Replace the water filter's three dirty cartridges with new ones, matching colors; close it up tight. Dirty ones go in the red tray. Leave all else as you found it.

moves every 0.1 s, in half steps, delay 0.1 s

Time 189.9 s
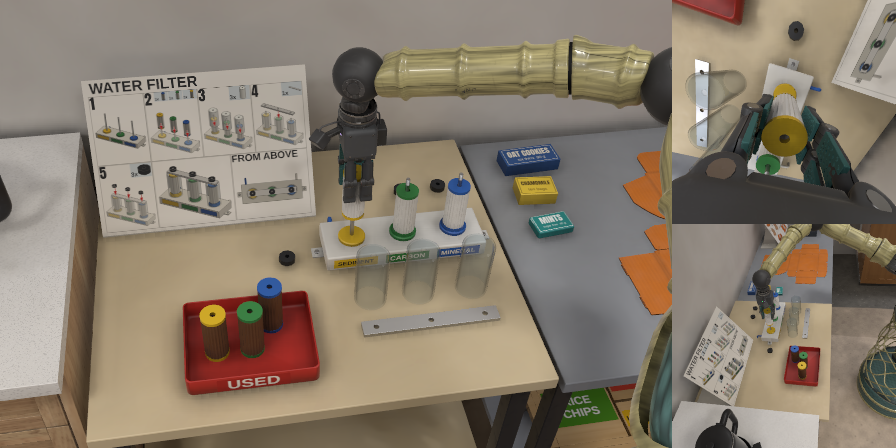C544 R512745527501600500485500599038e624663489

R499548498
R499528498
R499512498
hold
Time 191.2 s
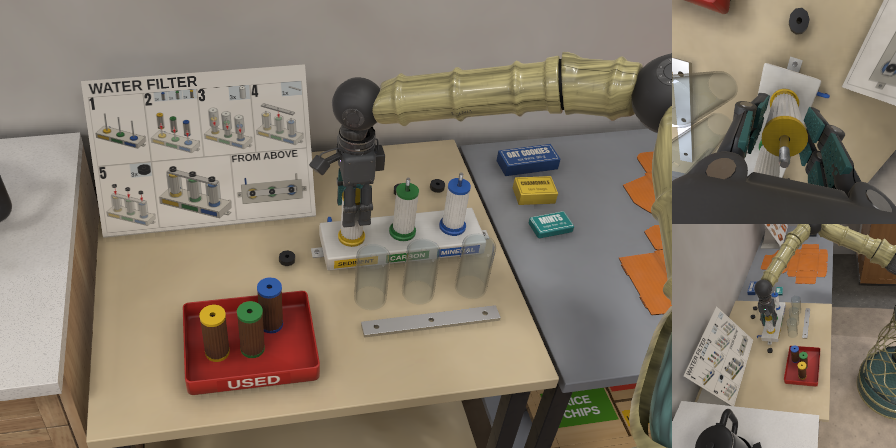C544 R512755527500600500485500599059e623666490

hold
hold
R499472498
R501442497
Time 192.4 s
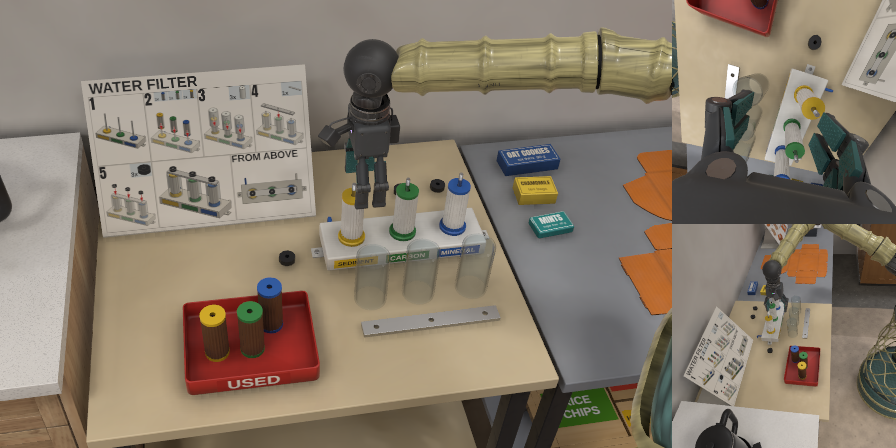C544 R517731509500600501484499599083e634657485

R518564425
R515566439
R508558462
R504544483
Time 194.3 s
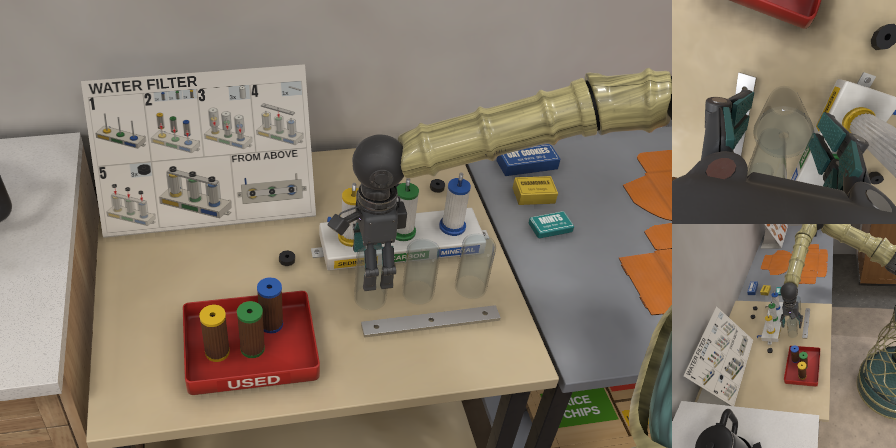C544 R520761496500600500484500599083e634665488

hold
R502500499500500500464
hold
R499498498
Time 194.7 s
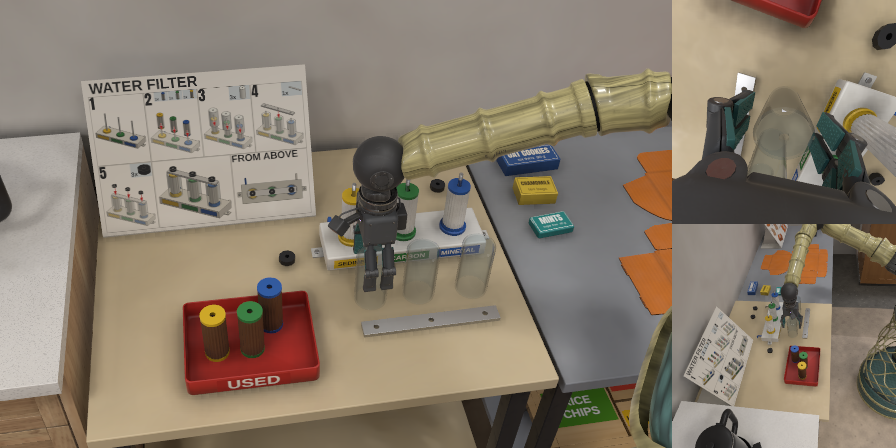C544 R520761496500600500484500599062e635665488

hold
hold
hold
R500486500
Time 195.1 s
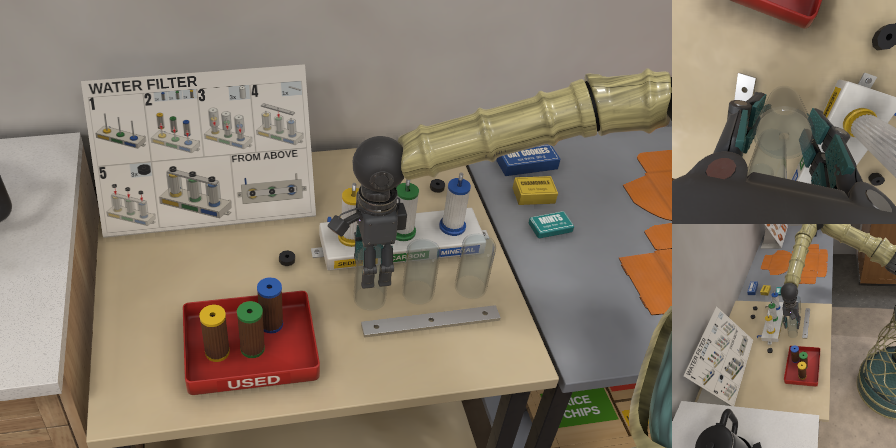C544 R520761496500600500484500599056e634665488

R500470500
R499442498
R499418498
R499404498e515478489
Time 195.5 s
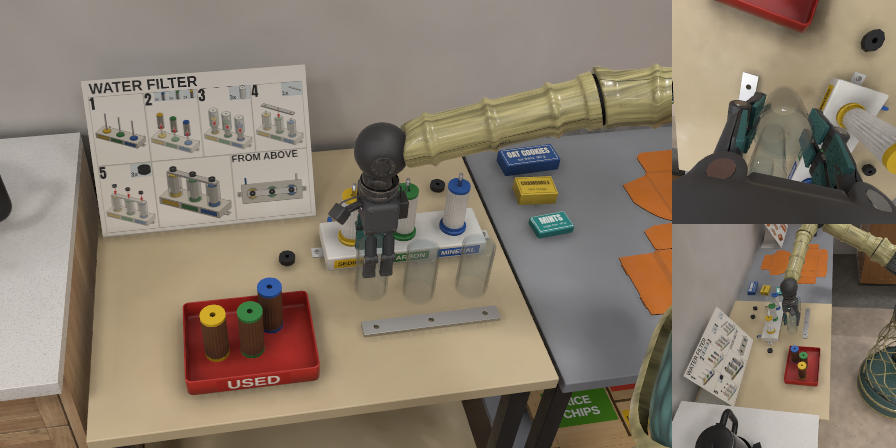C544 R520752496500600500484500599056e636663487

R498400501
R496400506
R495402513
R490408528
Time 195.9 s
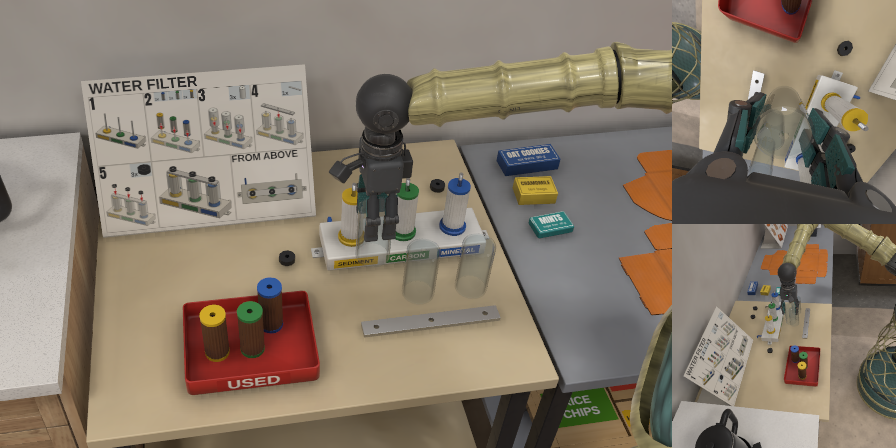C544 R520730497500600500484500599056e639658485

R487416547
R483434566
R477450579
R475470585
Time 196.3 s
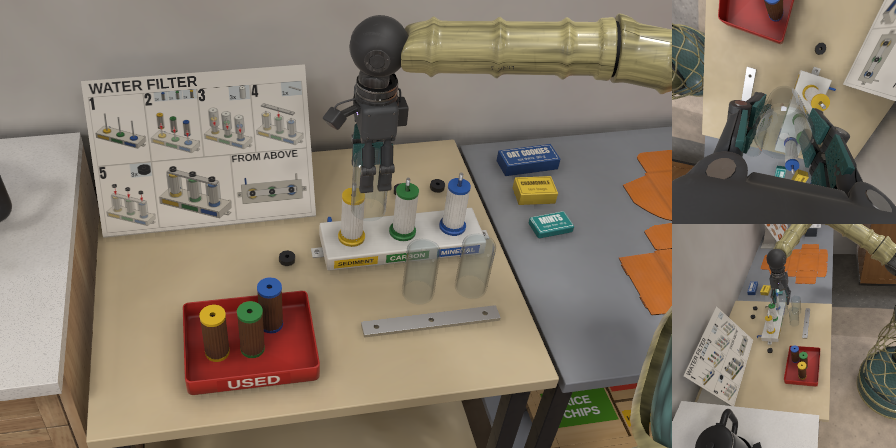C544 R517714509500600499484501599056e636652483

R478486581
R483494566
R487498545
R493500520
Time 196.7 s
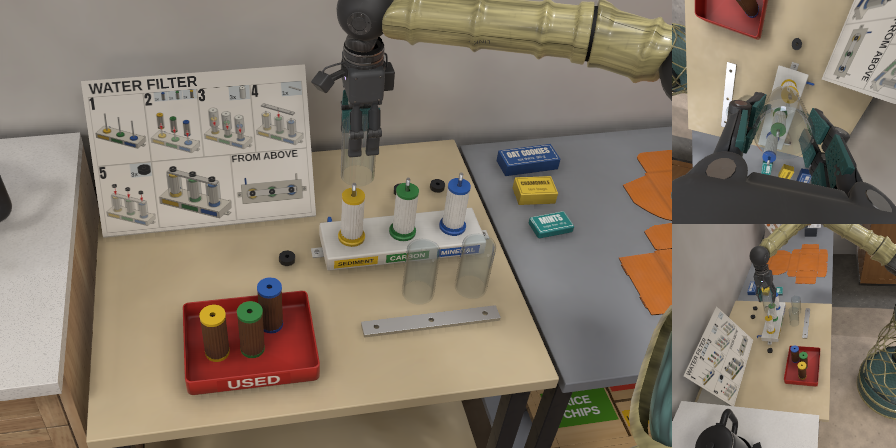C544 R513711525500600499484501599056e627651484

hold
hold
hold
hold
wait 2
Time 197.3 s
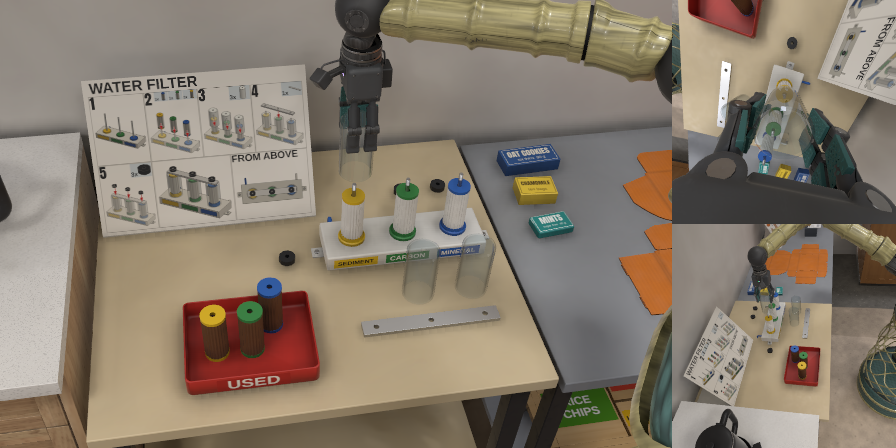C544 R512711526500600500484500599056e626651484

R500520500
R500544500
R500562500
R499568498
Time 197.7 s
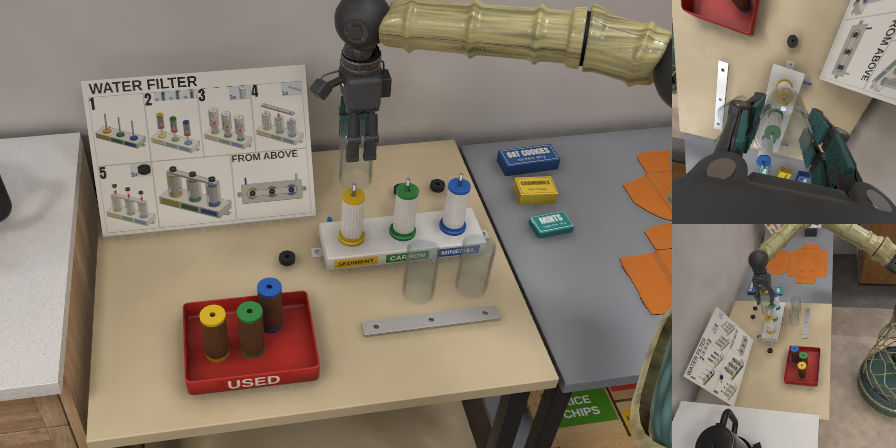C544 R512717527500600500484500599056e626652485

R501572497
R501572497
R499572498
R499566498
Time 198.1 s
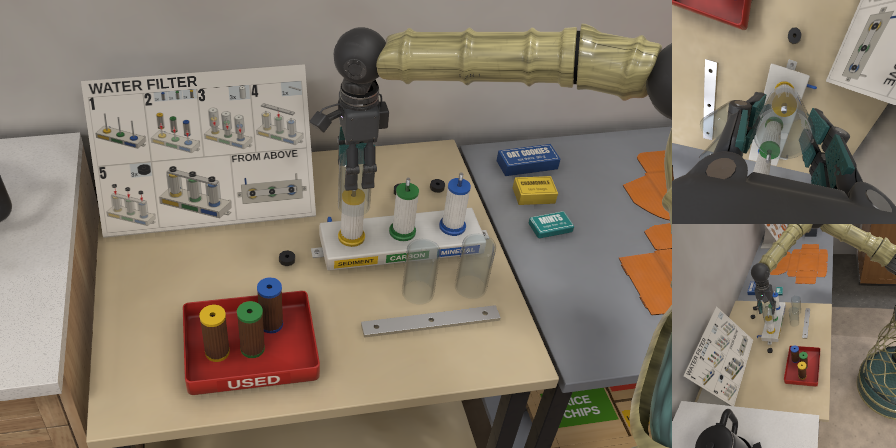C544 R512736527500600500484500599056e625659487

R499552498
R501536497
R501516497
hold
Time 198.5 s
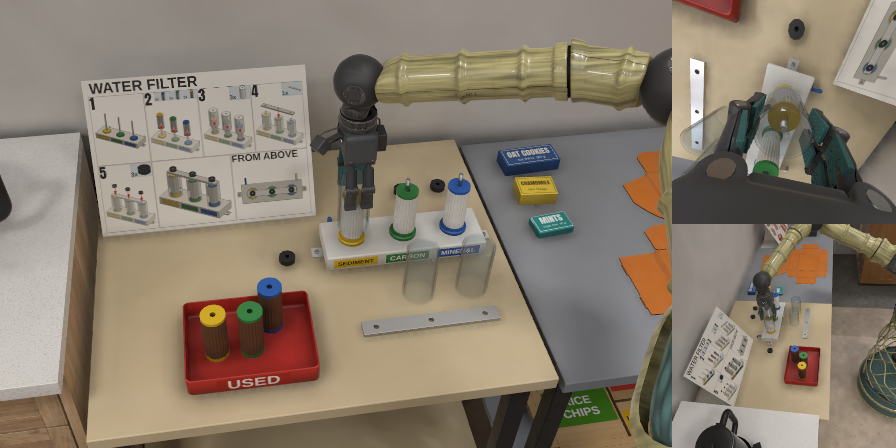C544 R513745527500600500484500599056e625662489

R499498498
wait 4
R499500498
R499502498
R499506498
R499508498
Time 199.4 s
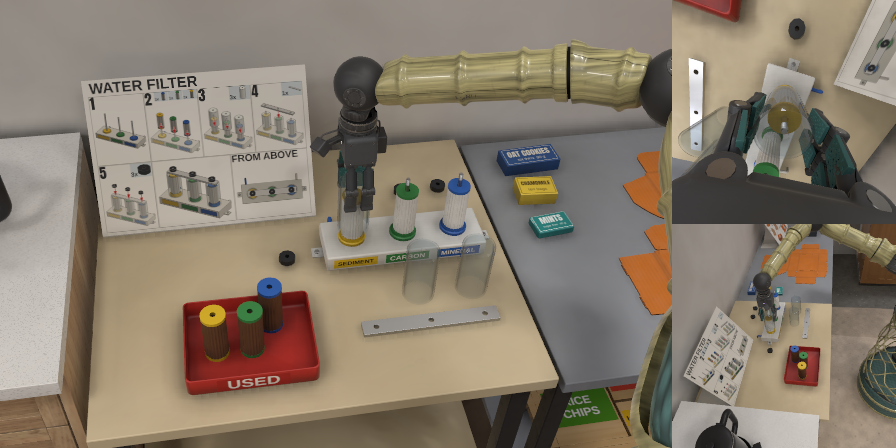C544 R512745527500600500484500599056e624662489

R499508498
R499508498
R499508498
R499508498
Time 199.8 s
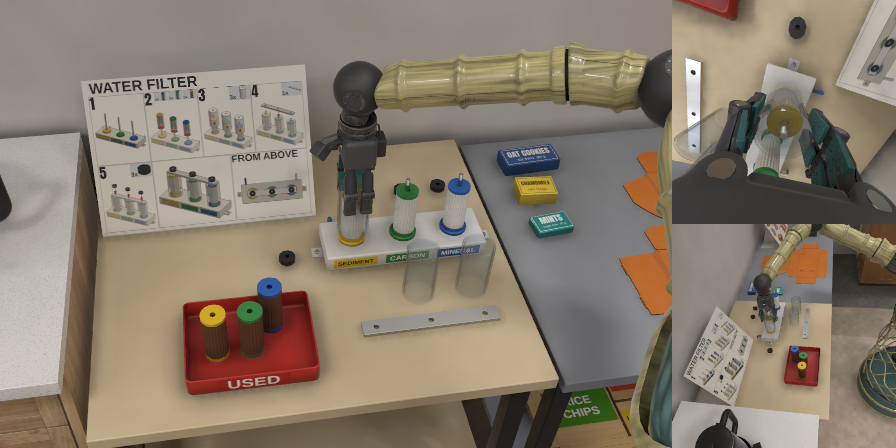C544 R512748527500600500484500599056e624663489

R499508498
R499510498
R500510500
R500510500
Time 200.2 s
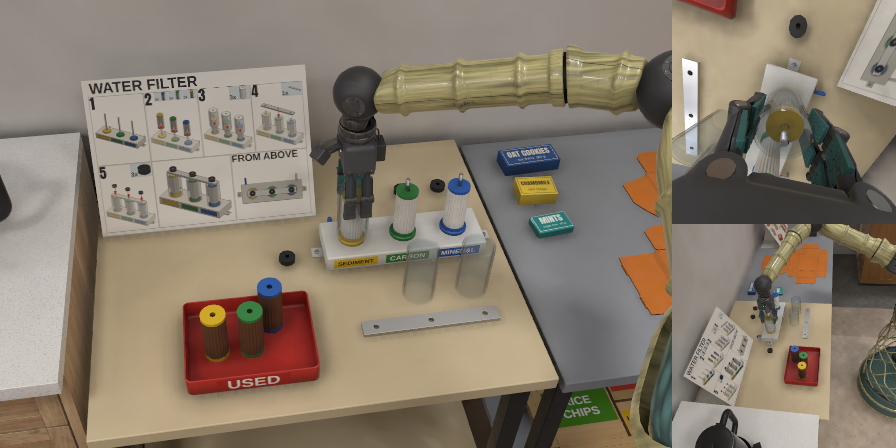C544 R512750526500600500484500599056e624663489

R499508498
R499508498
R499506498
hold
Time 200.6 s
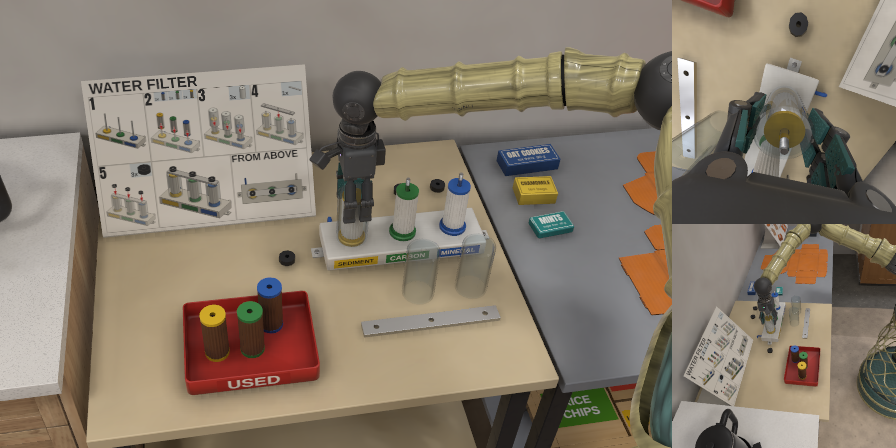C544 R512752527500600500484500599056e623664490

hold
R500500500500500500527
hold
hold
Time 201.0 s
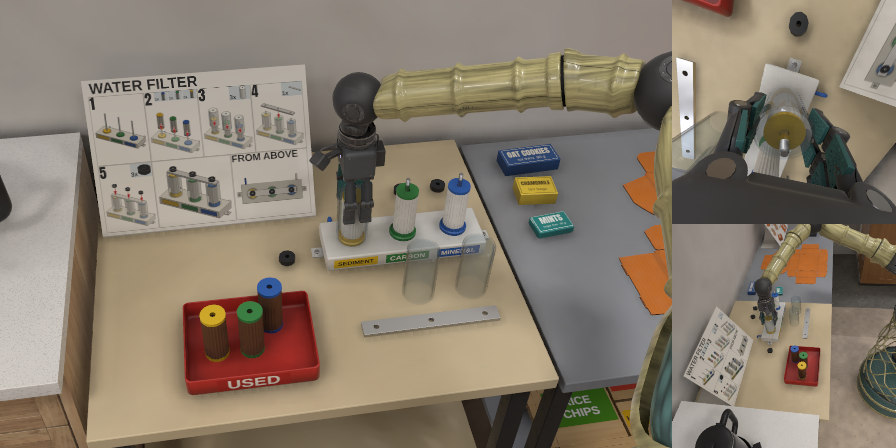C544 R512752527500600500484500599062e623664490

R501500497
hold
R499498498
hold
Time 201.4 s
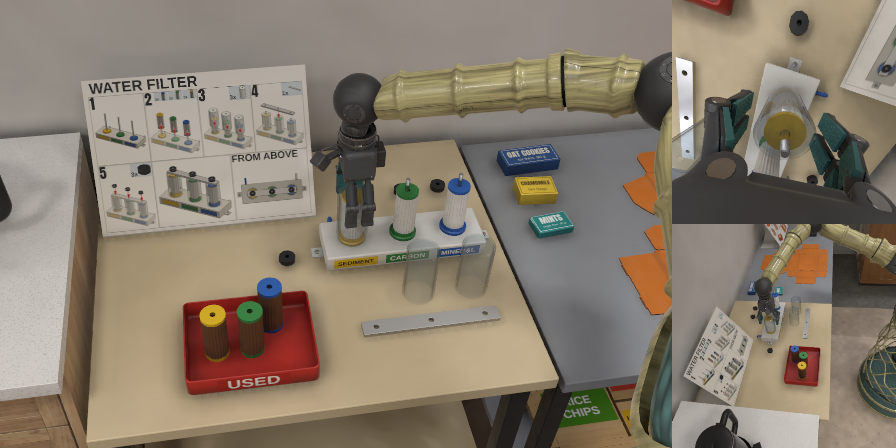C544 R512752526500600500484500599083e623664490

hold
hold
R499474498
R499444498
R501418497
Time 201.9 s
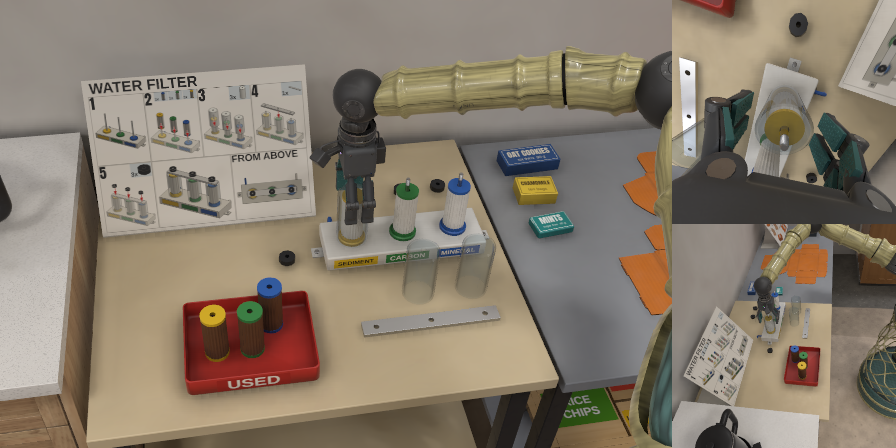C544 R512747527500600500484500599083e624663489

R506410493
R525428476
R545456457
R561496445
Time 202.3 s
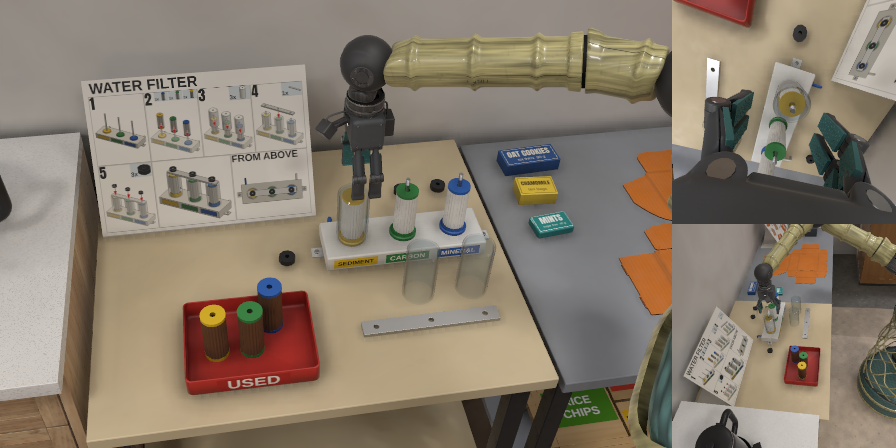C544 R516732523500600500484500599083e629658487

R566532441
R566550441e577544497
R564550440
R562546443
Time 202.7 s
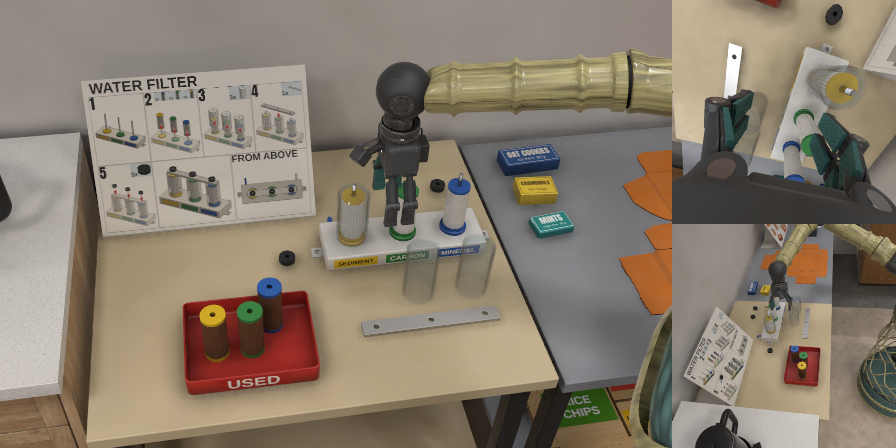C544 R530739511499600501484499599083e646664485

R558542447
R543532458
R529524472
R515512485
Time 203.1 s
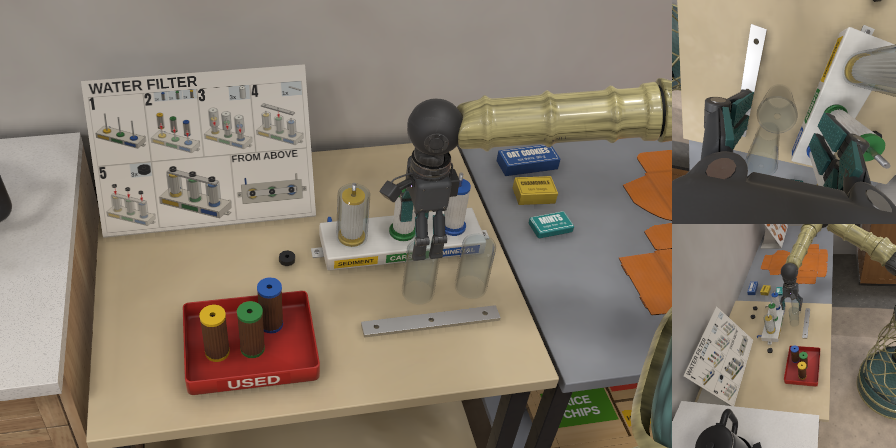C544 R541747501500600501484499599083e659673484

hold
hold
hold
hold
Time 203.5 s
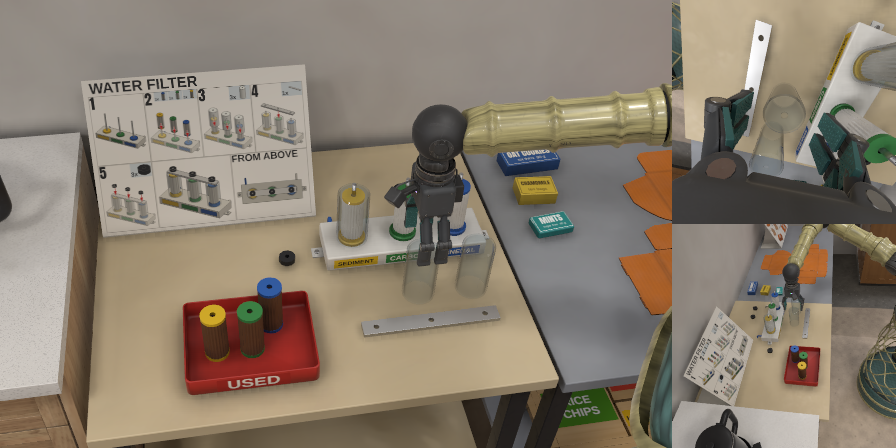C544 R543748500500600500484500599083e661674483

hold
hold
R500516500
R500534500
R500544500
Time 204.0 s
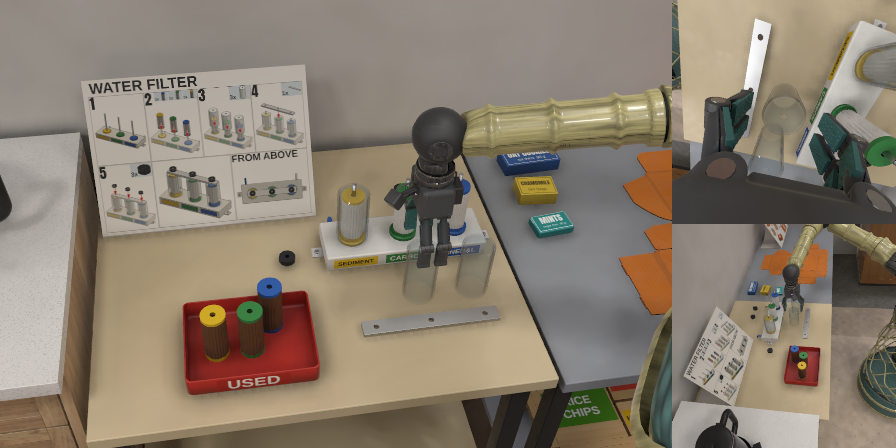C544 R543752500500600500484500599083e661675484

R500546500
R501540497
R499528498
R499514498
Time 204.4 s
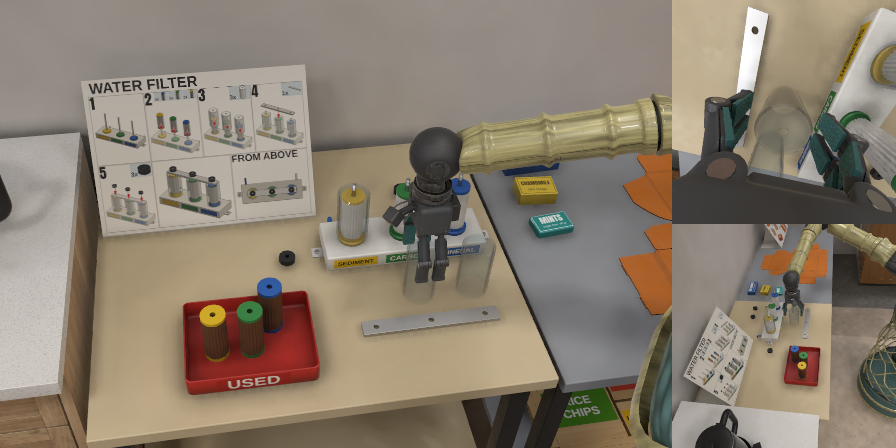C544 R543760500500600500484500599083e660676484

hold
hold
R499498498500500500463
hold
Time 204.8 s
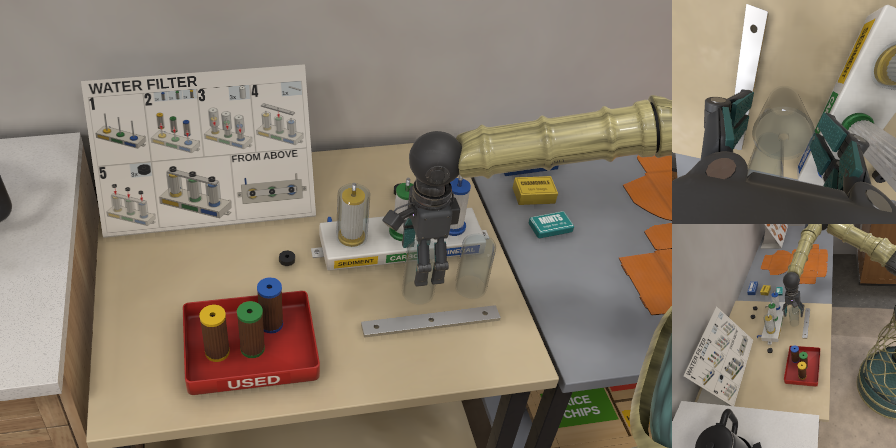C544 R543761500500600500484500599083e659677485

hold
hold
hold
hold
R499486498
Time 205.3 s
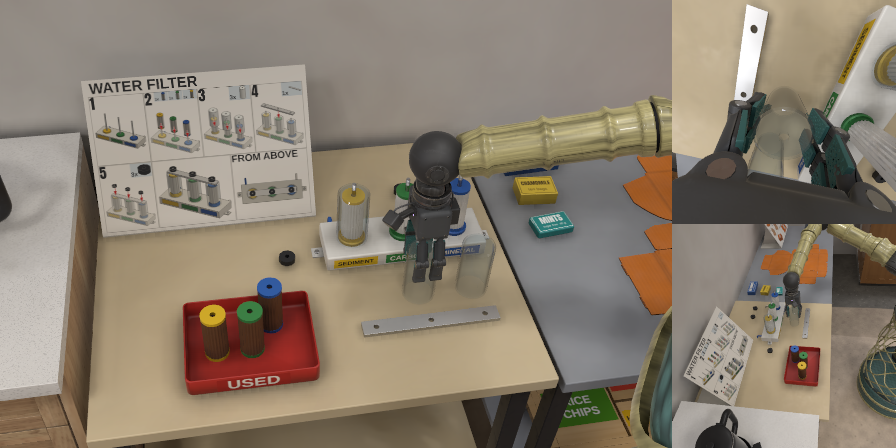C544 R543761500500600500484500599056e659677485

R500470500
R500444500
R499422498
R499406498
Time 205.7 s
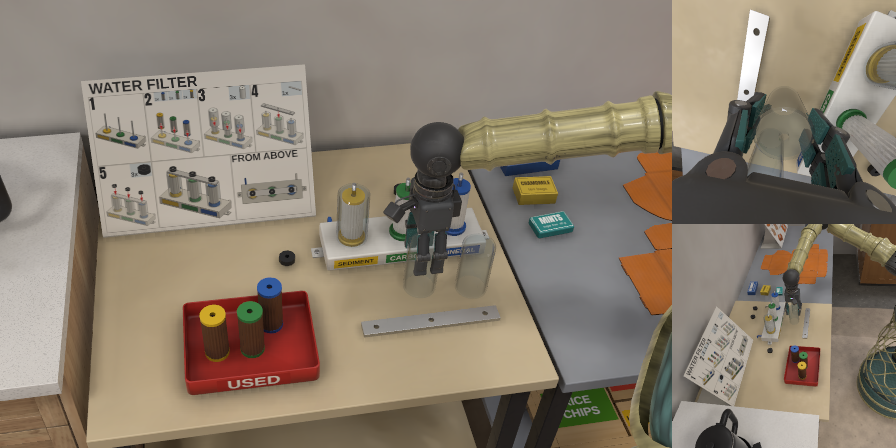C544 R543755500500600500484500599056e661676484

R498402501
R497400508
R496402515
R494408531
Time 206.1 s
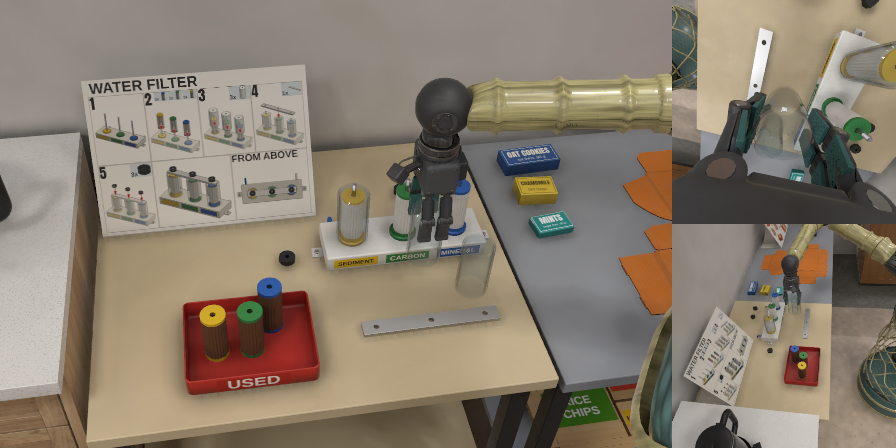C544 R543734501500600500484500599056e662670482

R490416548e480470498
R485434565e470472502
R484450579e465474504
R484468585
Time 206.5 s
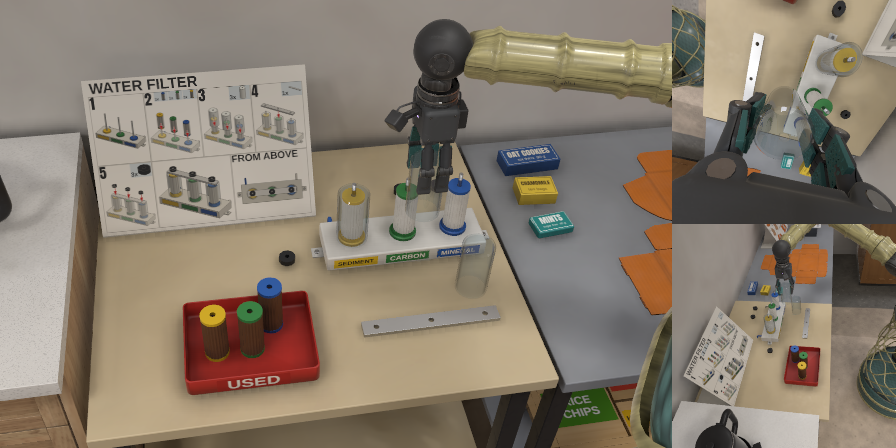C544 R541716511500600500484500599056e658663481

R485480582
R488492564
R490496543
R495498519
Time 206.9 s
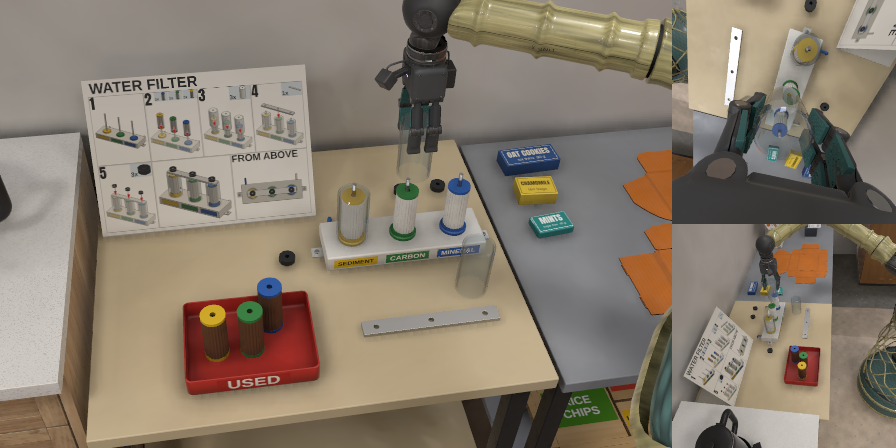C544 R538711528500600499484501599056e649659482

hold
hold
hold
hold
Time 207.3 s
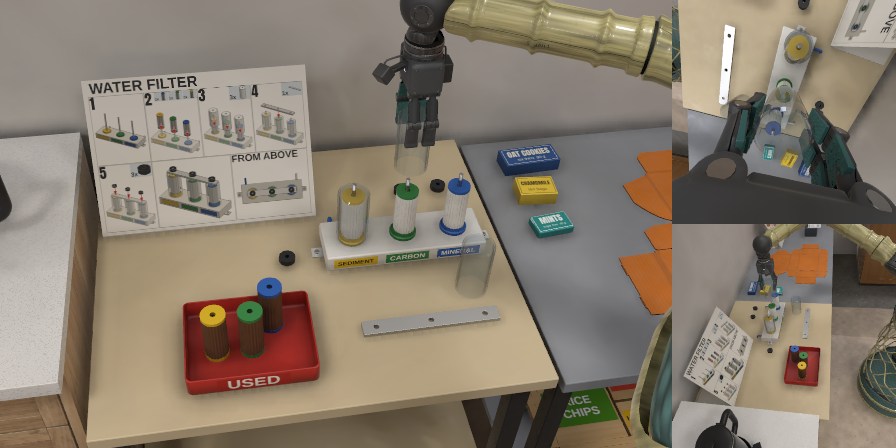C544 R537711531500600500484500599056e648659483

hold
hold
R499520498
R499544498
R500562500
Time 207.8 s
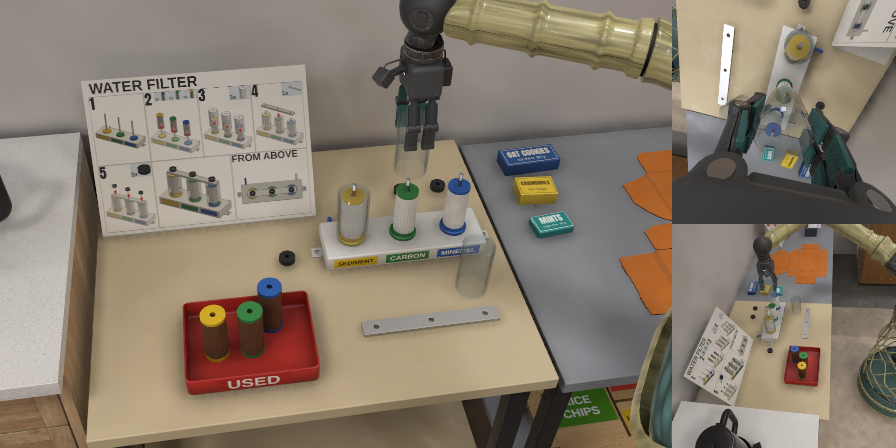C544 R537714531500600500484500599056e648660483

R500570500
R499572498
R498572496
R501572497
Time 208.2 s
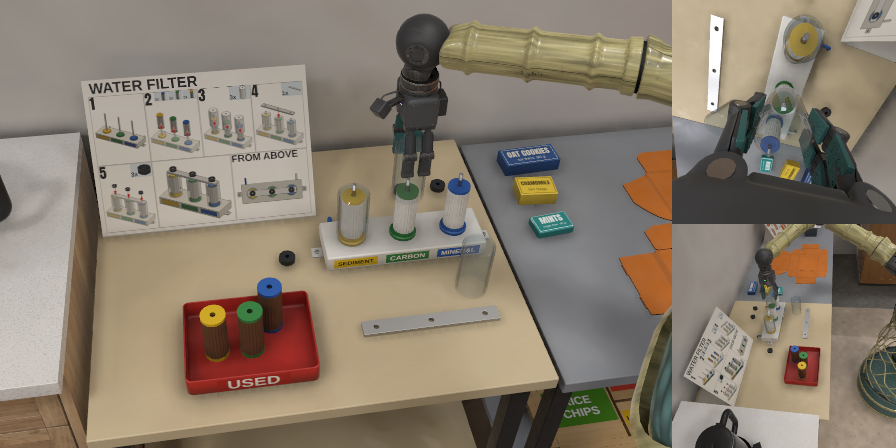C544 R537730531500600500484500599056e648664485

R502566499
R499552498
R498534496
R498516496
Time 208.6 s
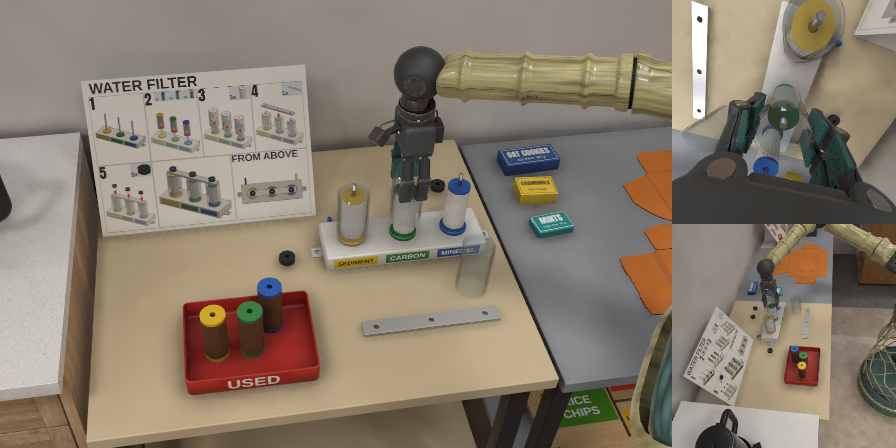C544 R537743531500600500484500599056e648668486

hold
hold
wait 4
R500500500
R500502500
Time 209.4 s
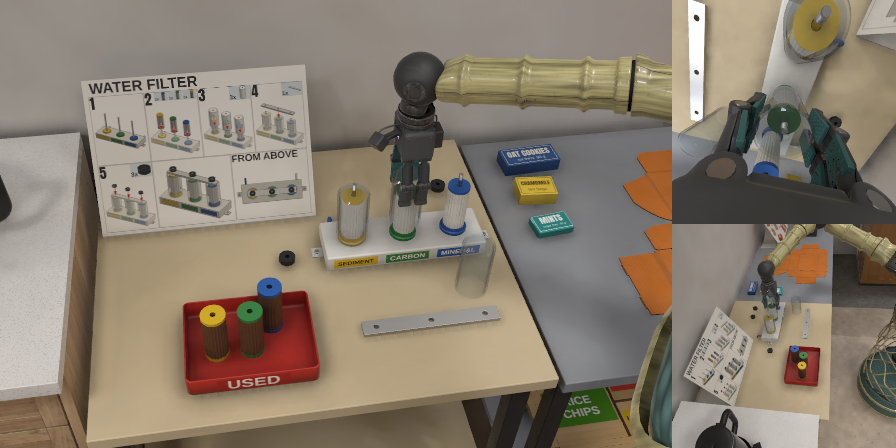C544 R537745531500600500484500599056e648669486

R499506498
R499508498
R499508498
R499510498
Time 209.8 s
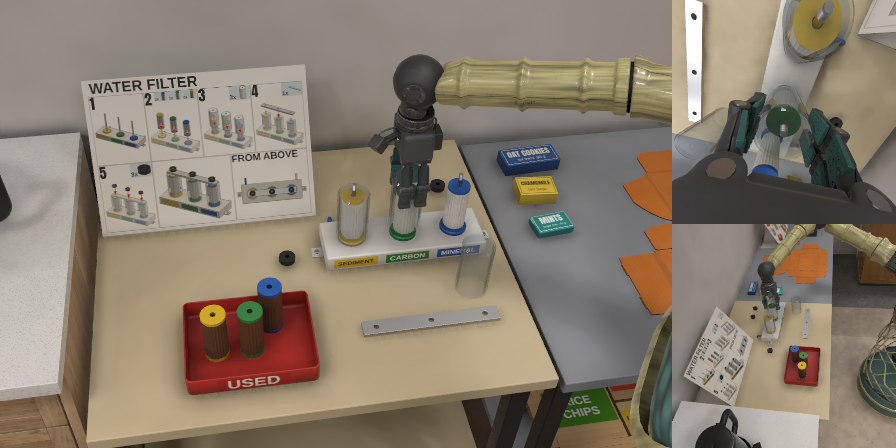C544 R537746531500600500484500599056e648669486

R499510498
R499510498
R501510497
R501510497
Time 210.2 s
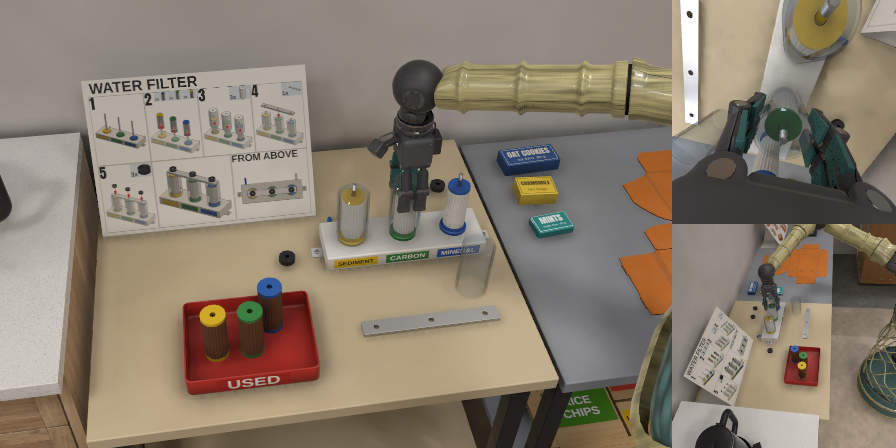C544 R537749531500600500484500599056e648670487

R499508498
R499512498
R499498498
hold
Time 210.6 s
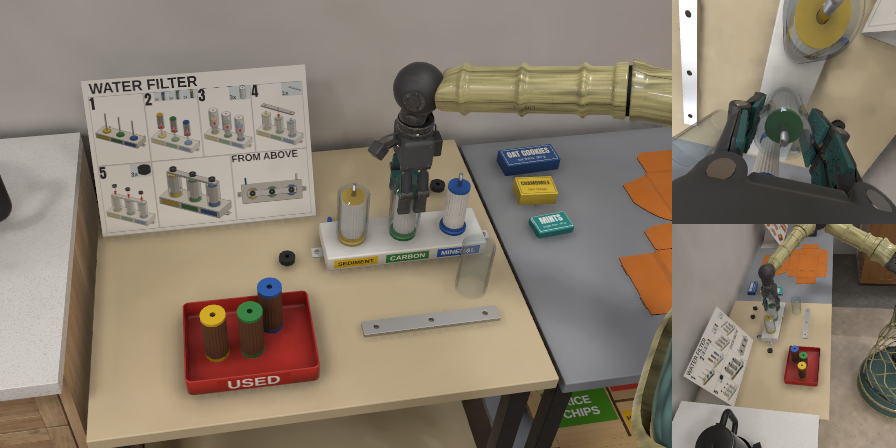C544 R537749531500600500484500599056e648670487

hold
hold
hold
R500498500
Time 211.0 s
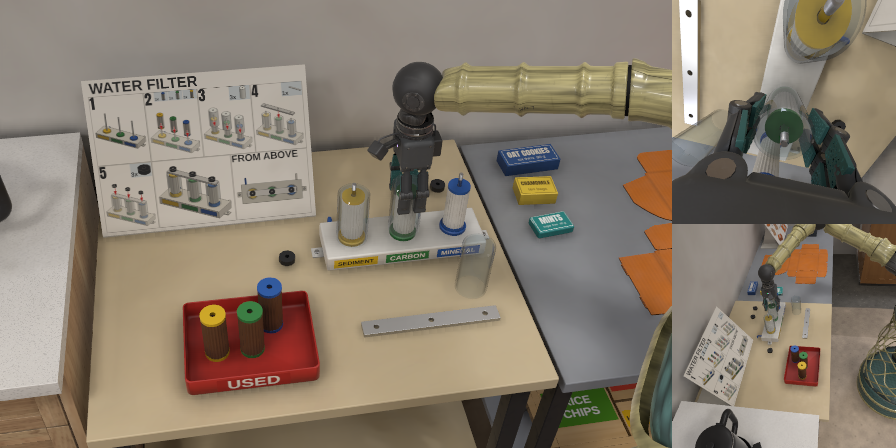C544 R537749531500600500484500599056e648670487

R499500498
R498502496
hold
R501500497
R502498499
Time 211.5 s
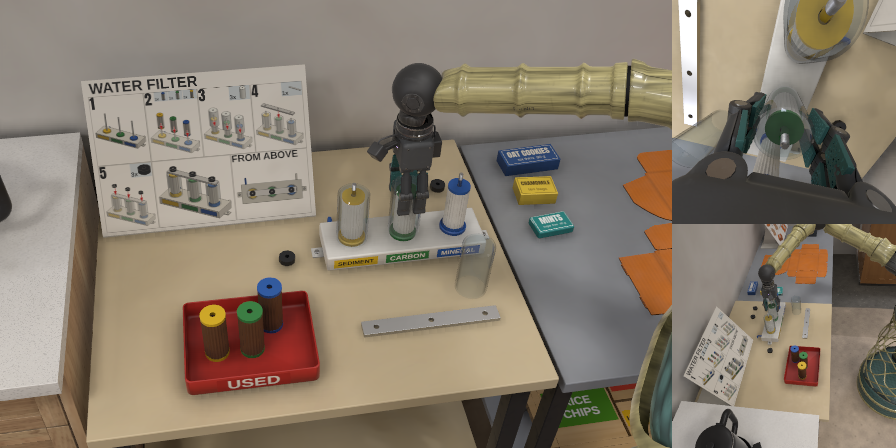C544 R537750531500600500484500599056e648670487

hold
R501498502
hold
R497498499
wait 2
R500498496
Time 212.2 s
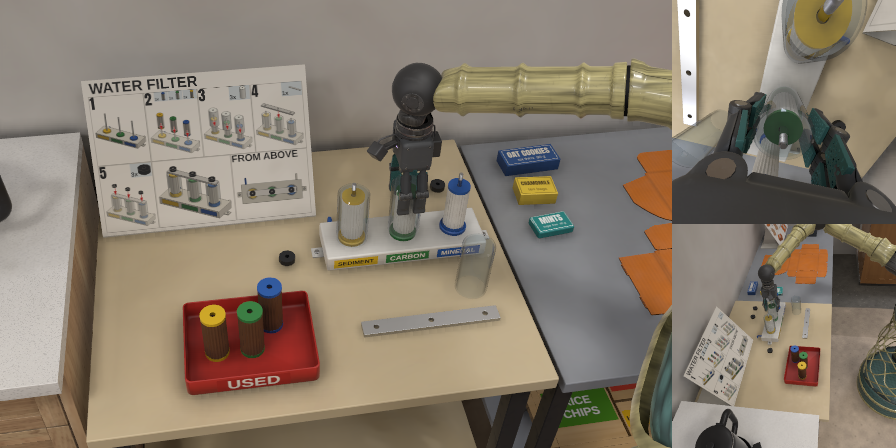C544 R537750531500600500484500599056e647670487

R501500497
hold
hold
R499498498
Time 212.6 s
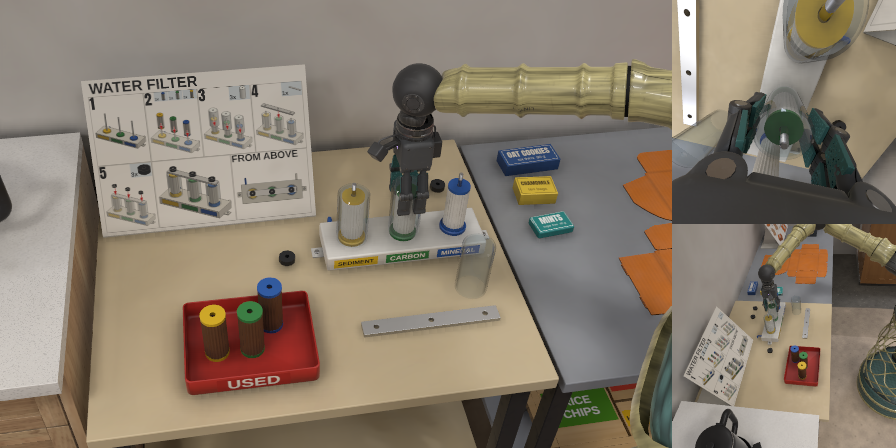C544 R537750531500600500484500599056e648671487

hold
hold
R499502498
R499506498
R499506498
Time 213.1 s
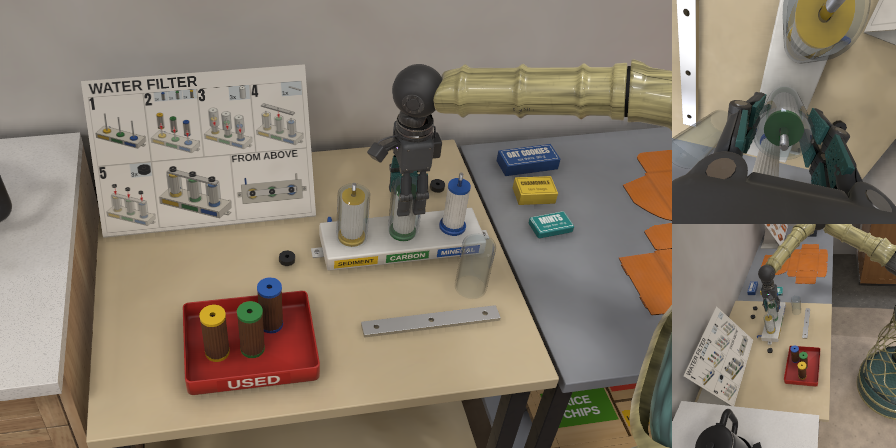C544 R537751531500600500484500599056e647671487

R499506498
R499506498
R499504498
hold
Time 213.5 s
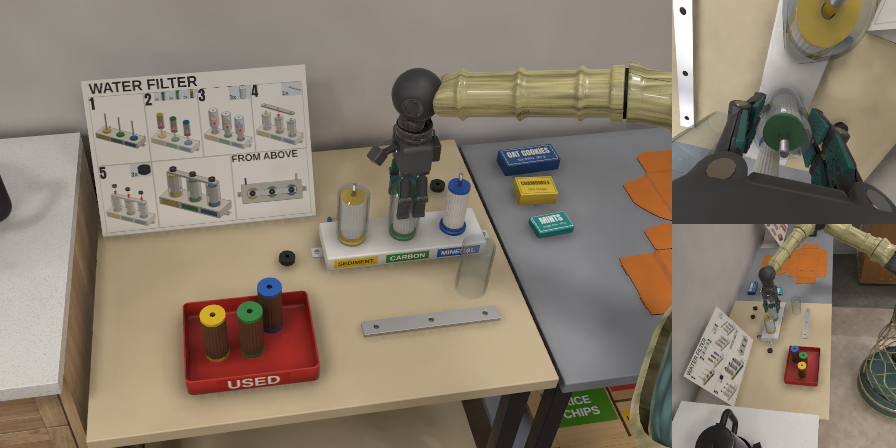C544 R537752531500600500484500599056e647671487

hold
R502502499500500500527
hold
hold
hold
